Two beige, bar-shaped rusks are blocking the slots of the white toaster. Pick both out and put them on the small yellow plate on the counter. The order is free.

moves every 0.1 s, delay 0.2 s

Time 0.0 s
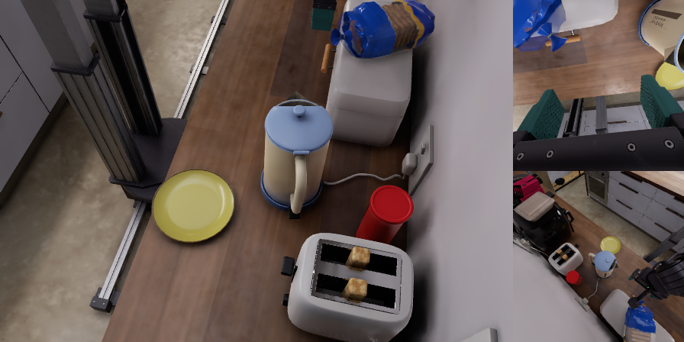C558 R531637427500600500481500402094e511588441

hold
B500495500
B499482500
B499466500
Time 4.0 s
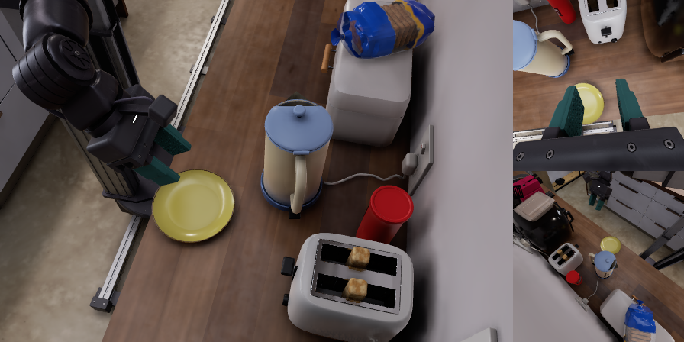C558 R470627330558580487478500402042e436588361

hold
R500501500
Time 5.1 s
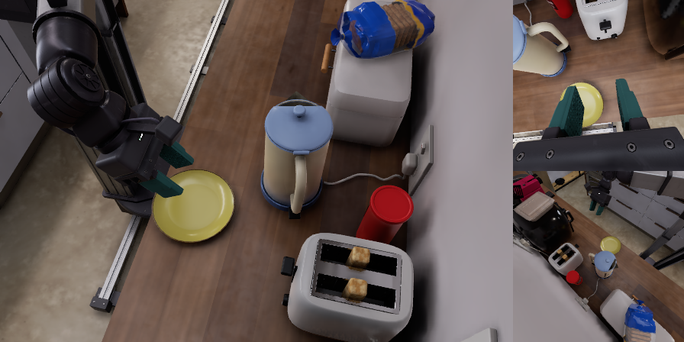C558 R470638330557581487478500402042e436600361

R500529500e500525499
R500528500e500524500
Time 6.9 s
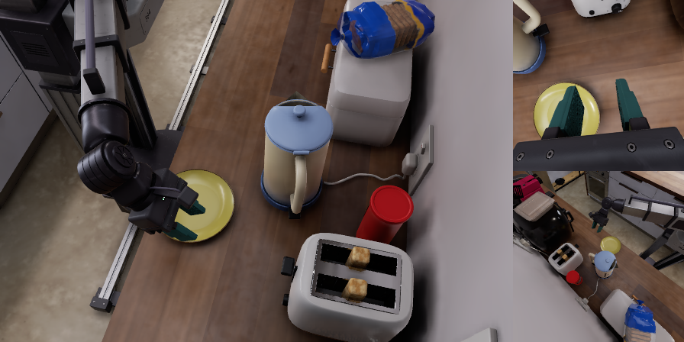C558 R470676330559580487478500402042e436637361

R513500497500500499500
R527499495
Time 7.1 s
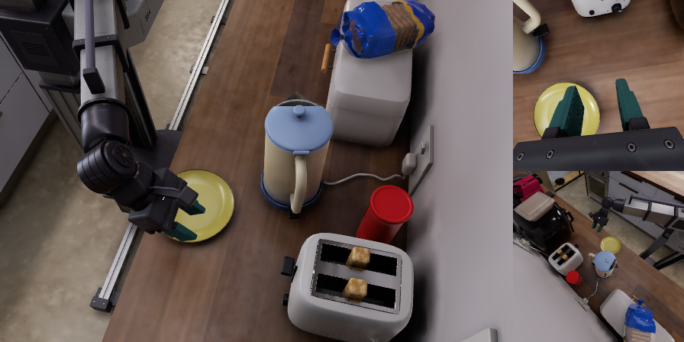C558 R470676330559580487478500402042e436637361

R542498492500500498500
R551497490499500498500
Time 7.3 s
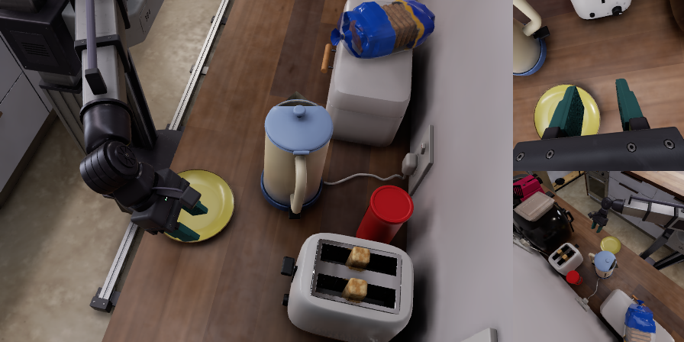C558 R474676329559580487478500402042e439637360

R555498489499500498500
R556498489499500498500
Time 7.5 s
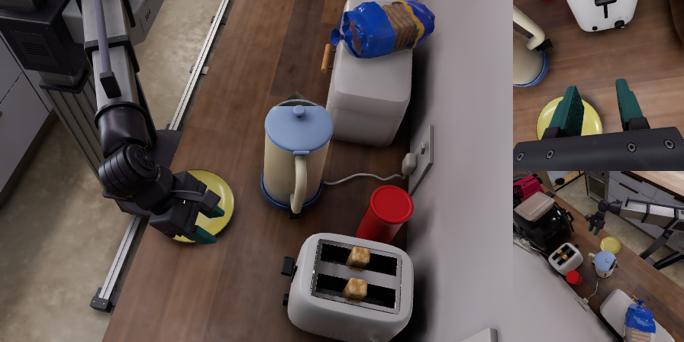C558 R484675328560579487478500402042e447637358

R556497489499500497500
R556497489
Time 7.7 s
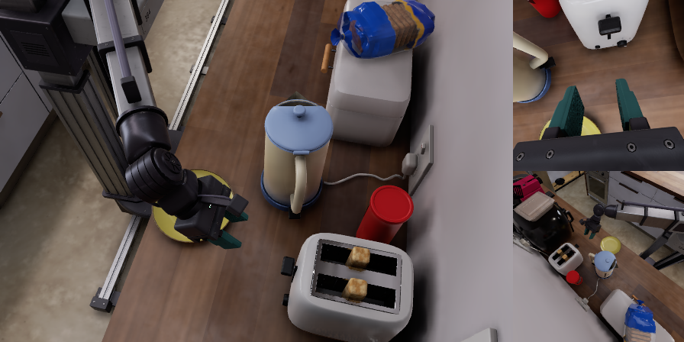C558 R495675325561578486478500402042e456637355

R557497489500500497500
R555497489500500497500
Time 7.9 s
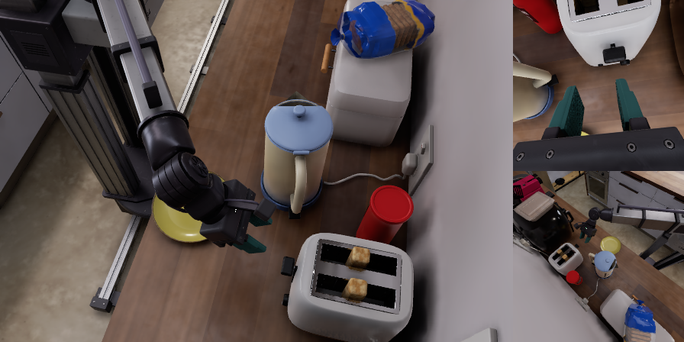C558 R506674323562577486478500402042e466637353

R550497490
R542498491499500498500
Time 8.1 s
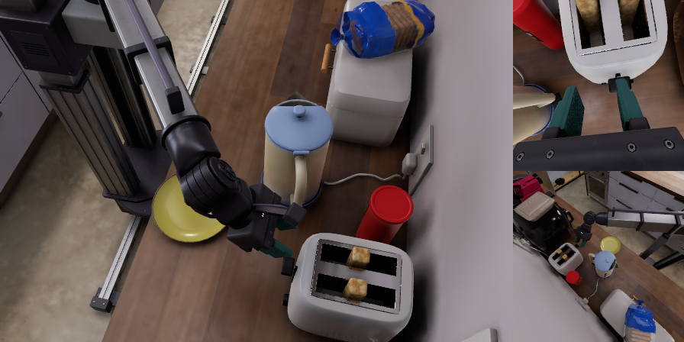C558 R517674321563576486478500402042e475637350

R532498494
R523498495
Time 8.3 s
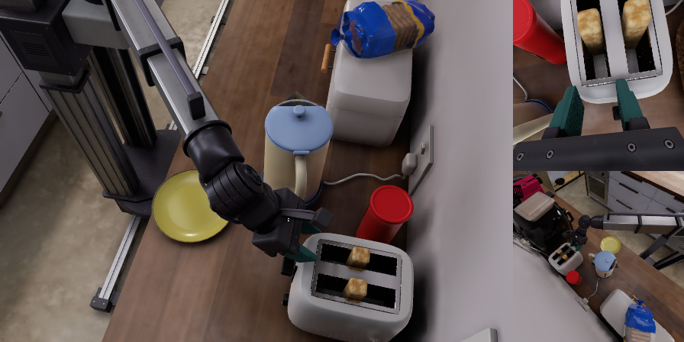C558 R525674319564575486478500402042e482637348

R512499498
hold
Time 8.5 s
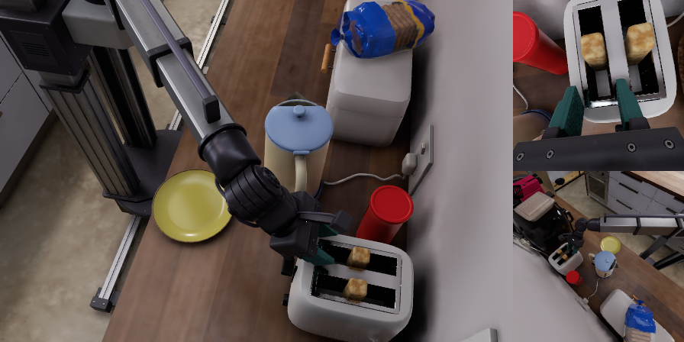C558 R530673318565575486478500402042e487637347

R500499500
hold
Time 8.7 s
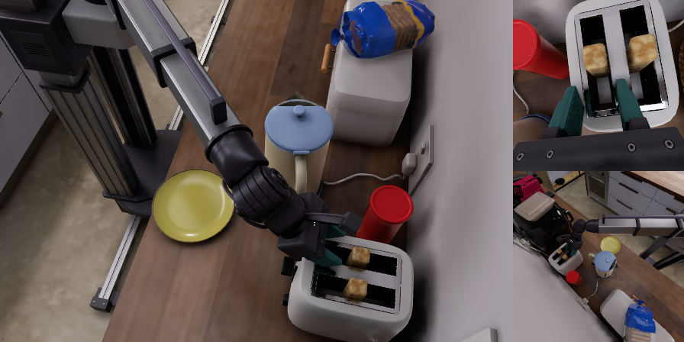C558 R531673318565575486478500402042e488637346

hold
R506501498
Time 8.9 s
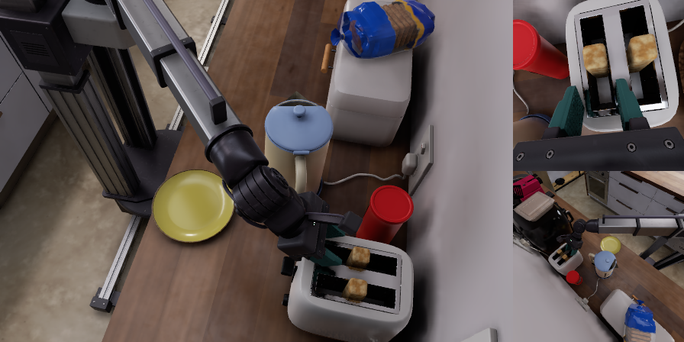C558 R531673318565575486478500402042e488637346

R513501497
R521501495
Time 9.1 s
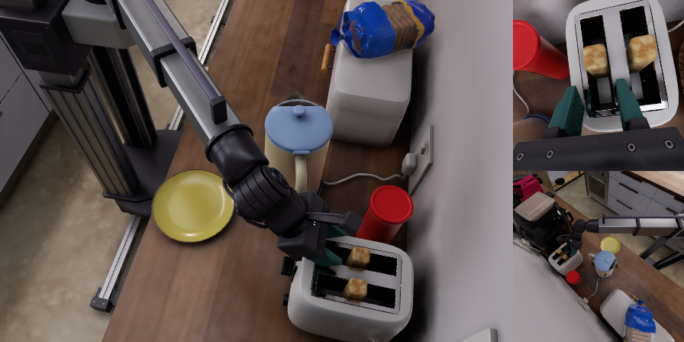C558 R532673318565575486478500402042e488637346

R525501494
R525501494500501501500
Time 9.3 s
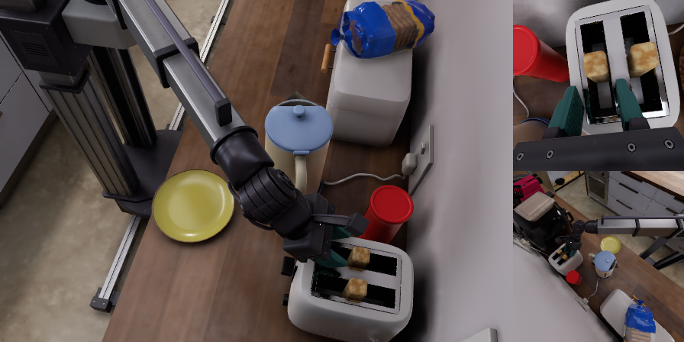C558 R536673317565575486478500402042e492637345

R521501495500501501484
R516500497
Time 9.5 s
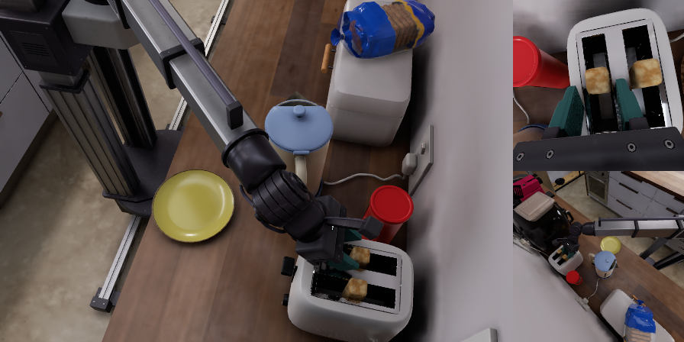C558 R541674315564575485478500402042e496637344

R511500498
R506501499
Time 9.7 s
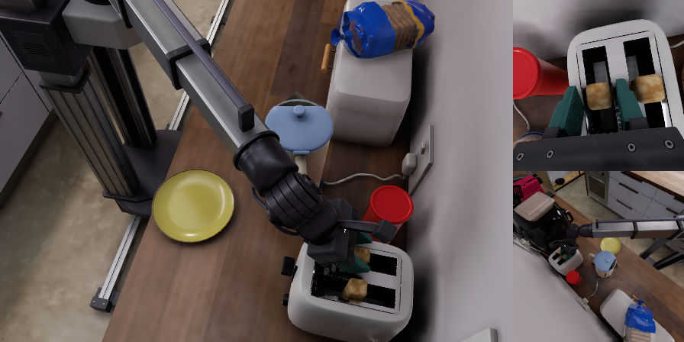C558 R544674315564576485478500403042e500637343

hold
R500500500500500500497
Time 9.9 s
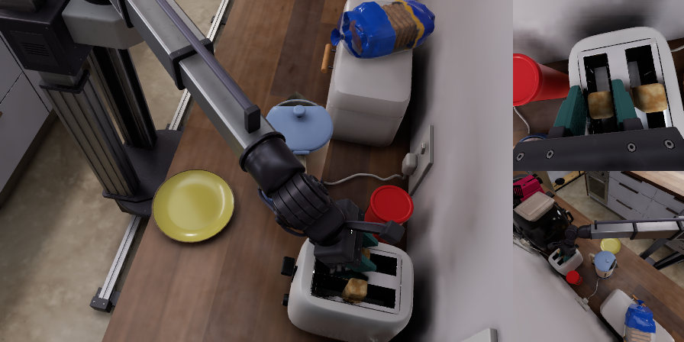C558 R546674314564576485478500403028e501637343

hold
hold
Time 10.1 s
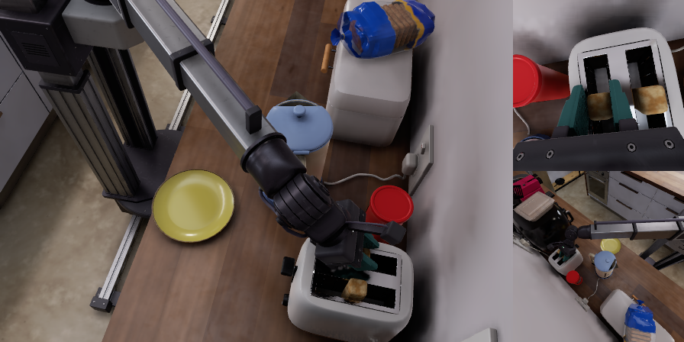C558 R546674314564575485478500403028e501637343

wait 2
R500497500e501497499
R500491500e501491499
R500482500e500483499
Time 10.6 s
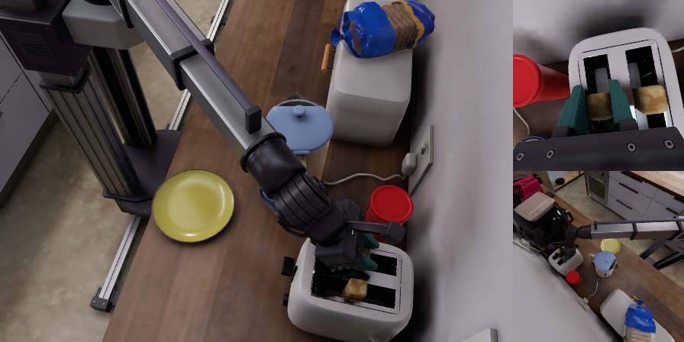C558 R546674314564576485478500403028e501637343

R500474500e499477500
R500469500e498475500
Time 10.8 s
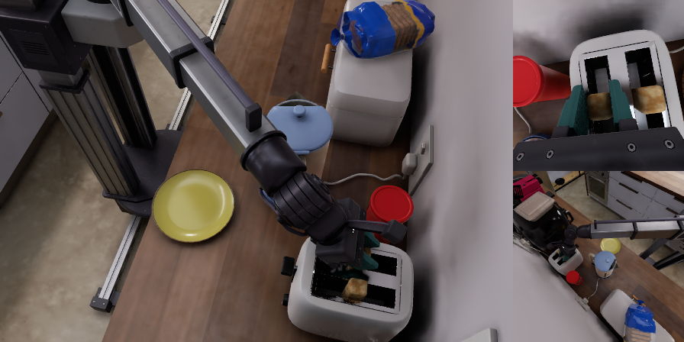C558 R546671314564576485478500403028e501634343

R500469500e498475500
R500471500e499475500
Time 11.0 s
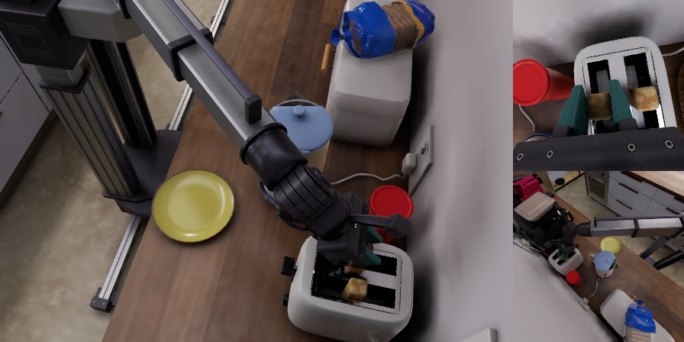C558 R546665314564575485478500403028e501629343

R500476500e502476499
R500485500e503482499
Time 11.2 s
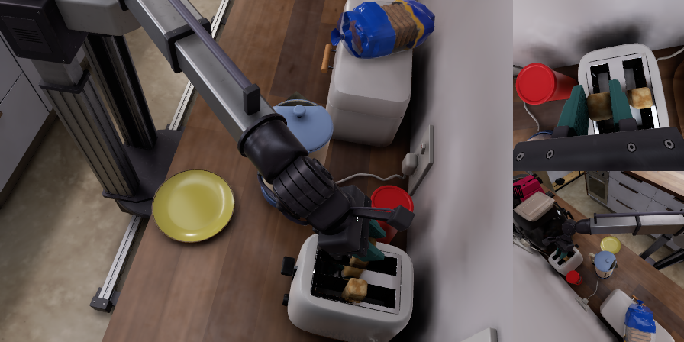C558 R546660314565574485478500403028e501624343

hold
hold
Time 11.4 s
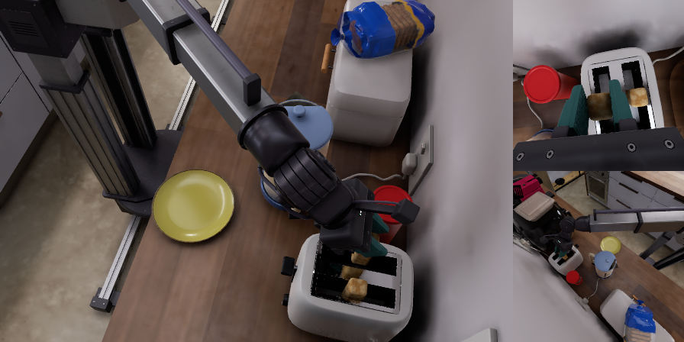C558 R546656314564575485478500403028e501619343

R487501502500502500500
R473499506500504499500
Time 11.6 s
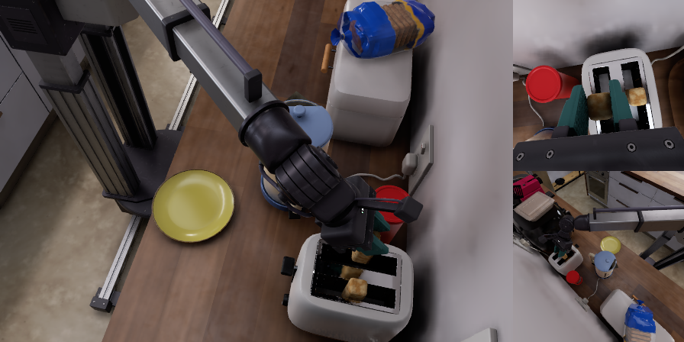C558 R546656314564576485478500403028e501619343

R457498510500506499500
R449498513500507499500
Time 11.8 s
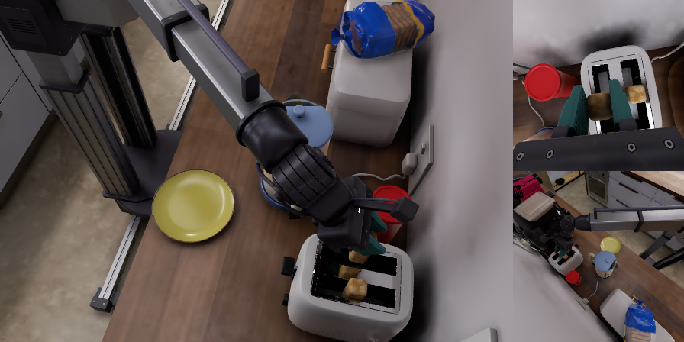C558 R541656315564575484475500403028e497620344

R444499515499508499500
R444499517499509499500
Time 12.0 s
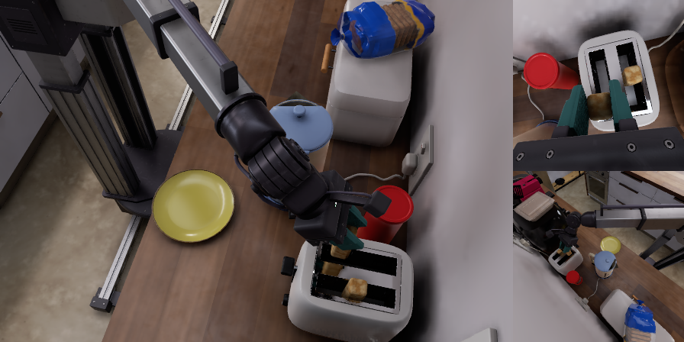C558 R531656318563575481471500404028e488620349

R445499518500509499500
R446499519500509499500
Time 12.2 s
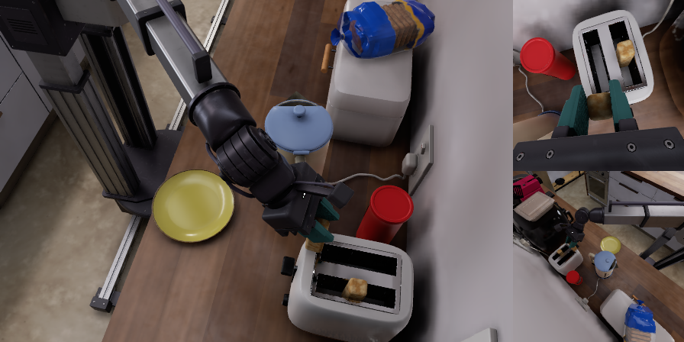C558 R520656321563574476465499406028e478620355

R446499520500508499500
R446499522499508499500
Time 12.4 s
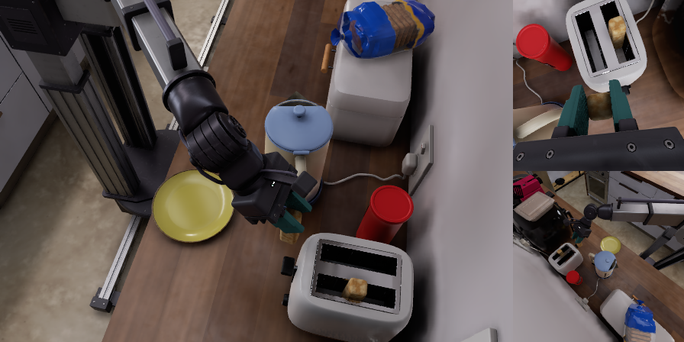C558 R510655325562574472459500409028e469620361

R447499525499508499500
R448499526500509500500
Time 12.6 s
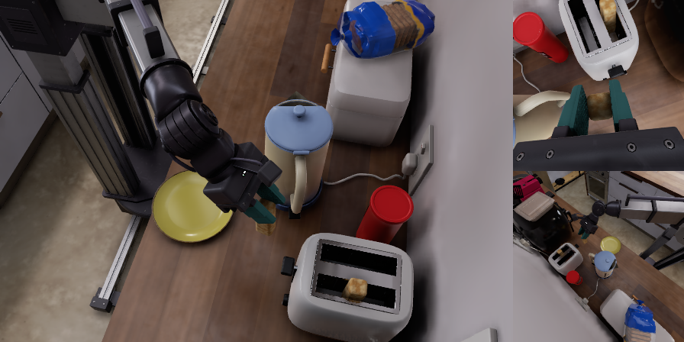C558 R499655329561573469455500411028e460620367

R449499528500509499500
R450499530500509499500
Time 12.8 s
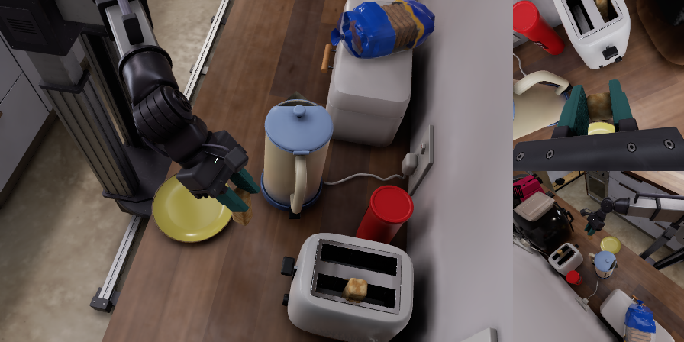C558 R489655334559573465449500414028e451619375

R452499532499508499500
R454499534499508500500
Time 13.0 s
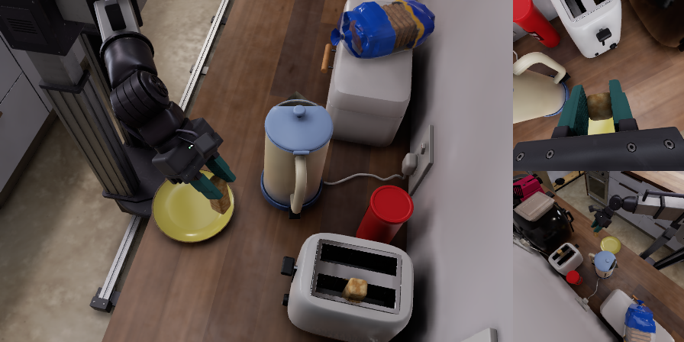C558 R479655340558572461444500417028e443620382

R459499532500508500500
R466499528500507500500
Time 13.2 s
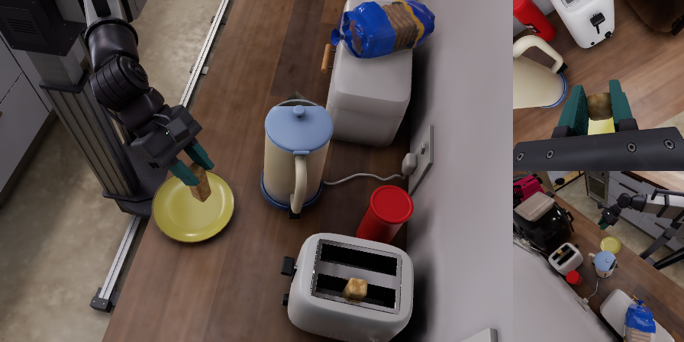C558 R470654347556571458440500420028e436620391

R475500522500505499500
R482500516500504500500
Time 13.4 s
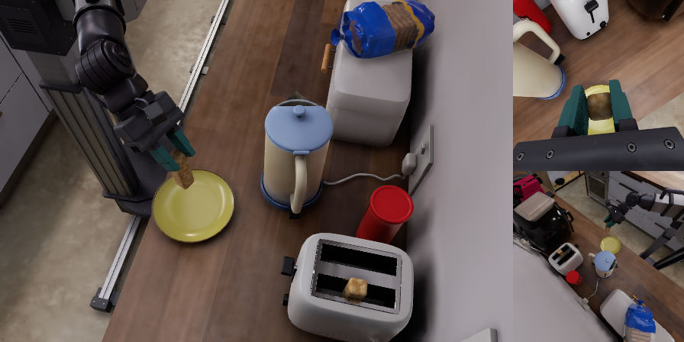C558 R463654352554571455436500423028e430619399

R491500509500502500500
hold
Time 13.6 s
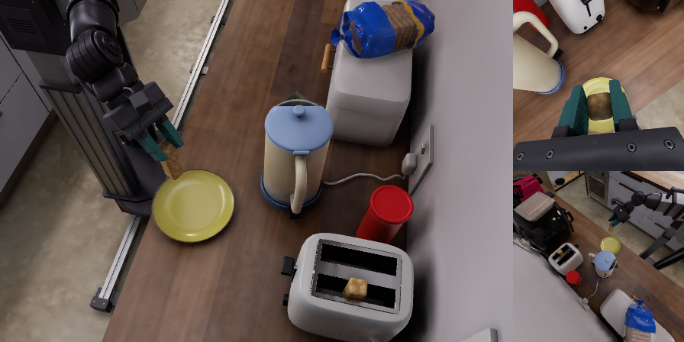C558 R459654356553571453434500425028e427620403

R500501500
hold
